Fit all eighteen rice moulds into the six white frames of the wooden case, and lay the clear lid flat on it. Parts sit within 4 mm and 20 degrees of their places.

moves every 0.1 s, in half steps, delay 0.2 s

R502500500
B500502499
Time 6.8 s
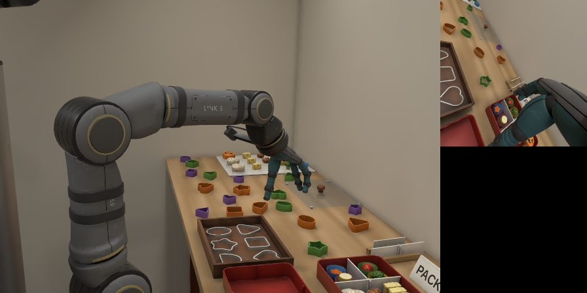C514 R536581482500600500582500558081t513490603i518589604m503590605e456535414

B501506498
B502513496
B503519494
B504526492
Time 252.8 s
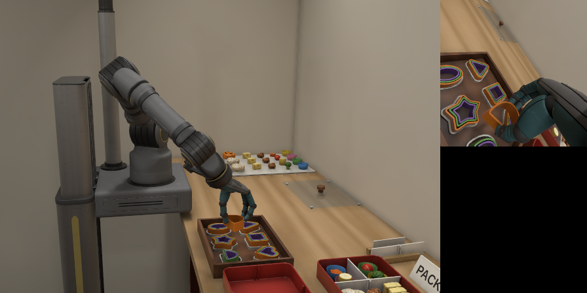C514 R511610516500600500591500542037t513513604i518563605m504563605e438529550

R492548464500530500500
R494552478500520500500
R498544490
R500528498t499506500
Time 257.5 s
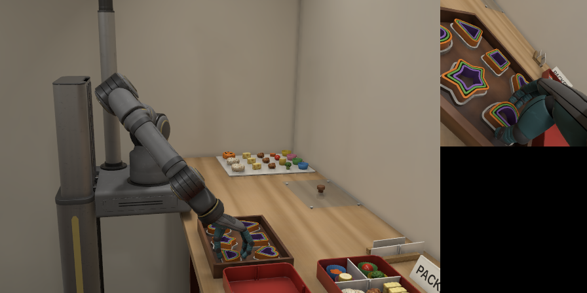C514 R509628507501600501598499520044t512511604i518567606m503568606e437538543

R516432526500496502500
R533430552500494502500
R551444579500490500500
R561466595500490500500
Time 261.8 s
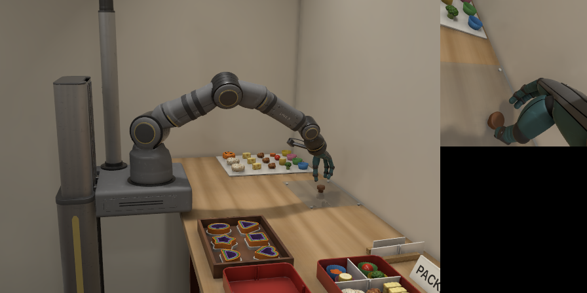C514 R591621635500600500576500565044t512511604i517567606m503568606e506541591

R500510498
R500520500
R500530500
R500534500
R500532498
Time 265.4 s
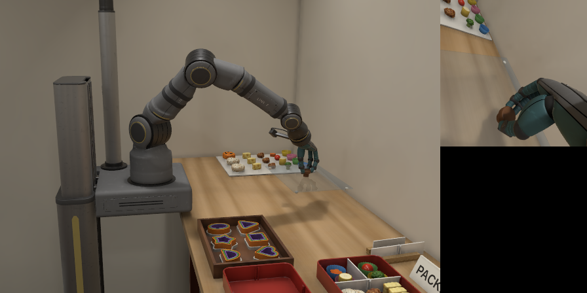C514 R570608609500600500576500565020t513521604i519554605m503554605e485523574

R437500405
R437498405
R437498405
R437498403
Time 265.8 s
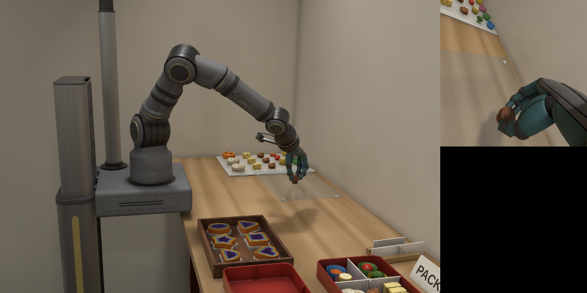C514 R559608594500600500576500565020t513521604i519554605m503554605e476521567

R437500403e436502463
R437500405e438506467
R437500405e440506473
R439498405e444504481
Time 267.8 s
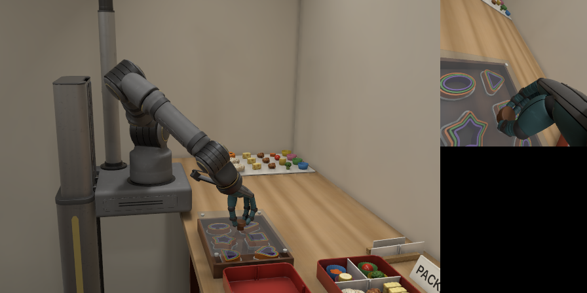C514 R515618529500600500576500565021t513521604i517555606m503554605e442531547

hold
hold
R502498502
hold
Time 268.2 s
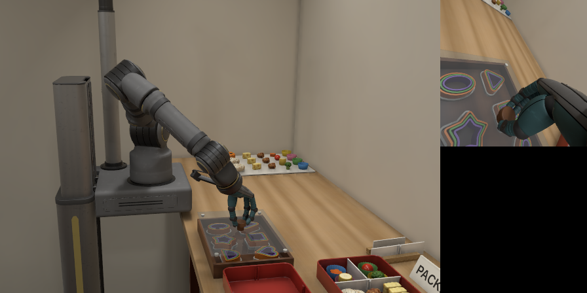C514 R515618529500600500576500565021t513521604i517555606m503554605e442531547

hold
R502500502502500500500
R504506502504498500500t500512497i500491497
R504510502504496500500
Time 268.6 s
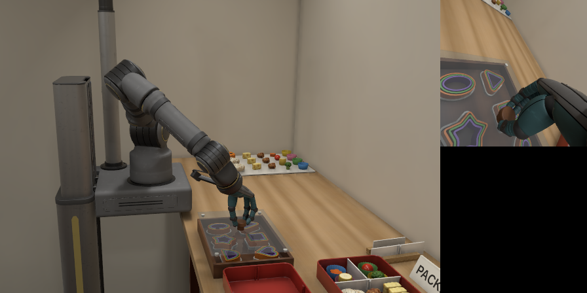C514 R515618529500600500576500565021t513521604i517555606m503554605e442531547

R504510500
R502508502
R502508502
R500508502
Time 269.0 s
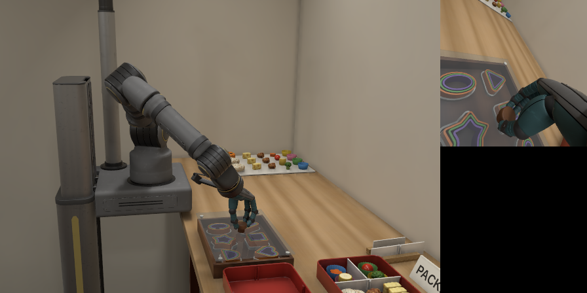C514 R516620529500600502575499566021t513521604i517555606m503554605e442533545

R500508500
R500508500
R502508500
R502506500
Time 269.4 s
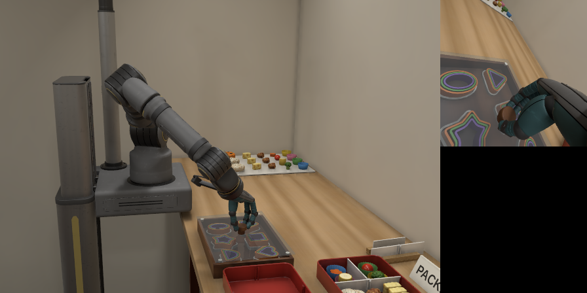C514 R516621529500600502575499566021t513521604i517555606m503554605e443533545

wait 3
Rt500506499i500495499m501498500
Rt500499500i500499500m500499500
Ri500501500m500501500
Rt500499500i500502500m500502500
Rt500498500i500502500m500503500
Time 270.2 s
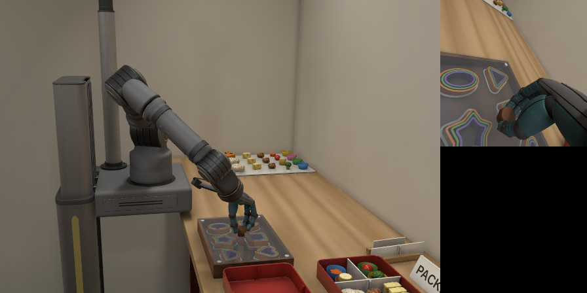C514 R516622529500600502575499566024t513519605i517556606m503555606e443534544

Rt500497500i500503500m500503500
Rt500492500i500509500m500509500
R502500502t500488500i500513500m500514500
Rt500485500i500516499m500517499
Rt500488500i500512499m500513499
Rt500493499
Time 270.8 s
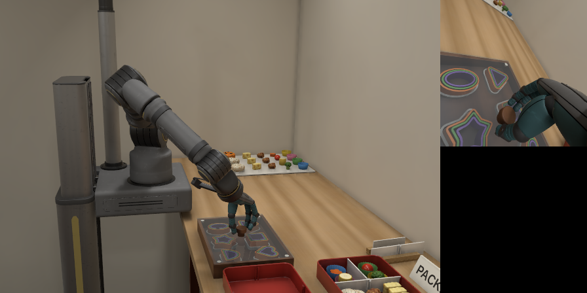C514 R516622529500600502575499566040t513512605i518565606m503564606e443534544

Rt500498500i500503500
R502494500
R502484500
R502468500
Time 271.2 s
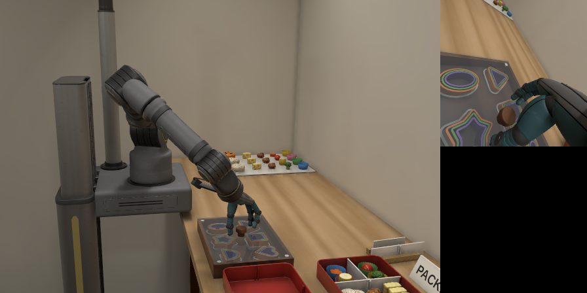C514 R516622529500600502575499566063t513501604i518577605m503577605e443534544

R500448500
R500428502
R498410506
R490402514
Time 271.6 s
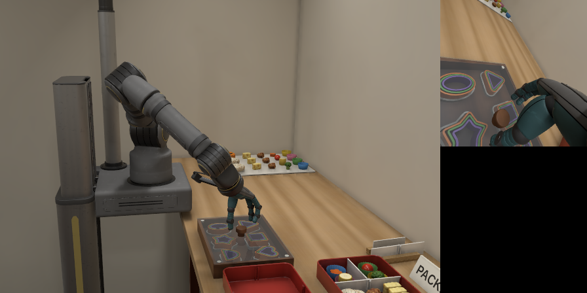C514 R516617529500600502575499566064t513501605i518578605m503577605e442531547

R478404524500500500500
R468426536
R459458544498500500500
R461486542
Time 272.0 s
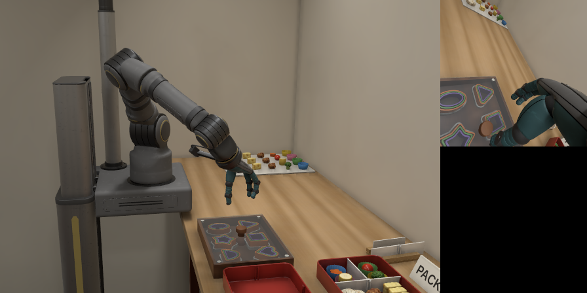C514 R514600531500600501575499566064t513501605i518578605m503577605e440523556

R470498532
R484500520
R494500508500500500500
hold
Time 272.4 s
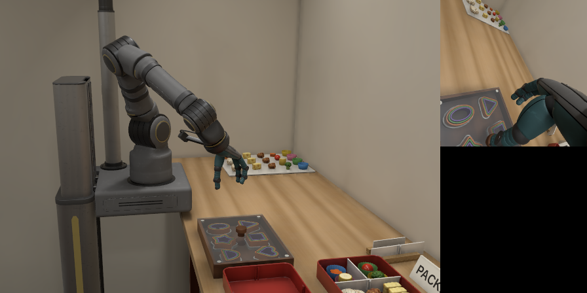C514 R507595538500600500575500566064t513501605i518578605m503577605e436516567

hold
hold
hold
hold
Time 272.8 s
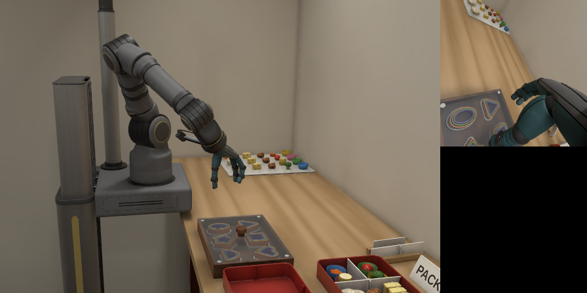C514 R506595539500600500575500566064t513501605i518578605m503577605e436515568

hold
hold
hold
hold
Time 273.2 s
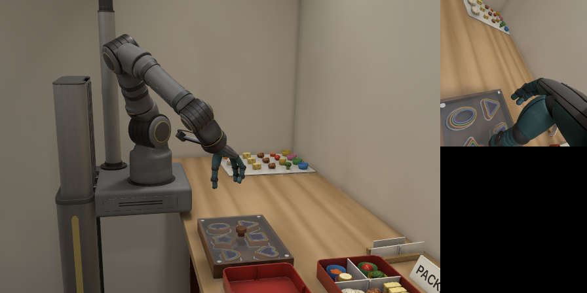C514 R506595539500600500575500566064t513501605i518578605m503577605e436515568

hold
hold
hold
hold
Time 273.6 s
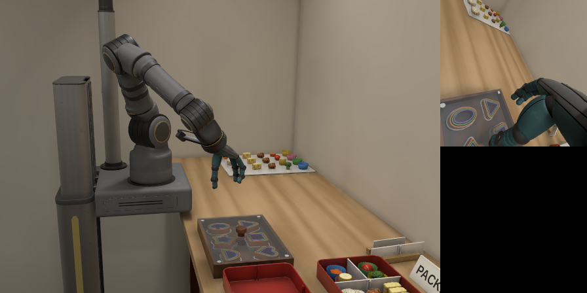C514 R506595539500600500575500566064t513501605i518578605m503577605e436515568

done
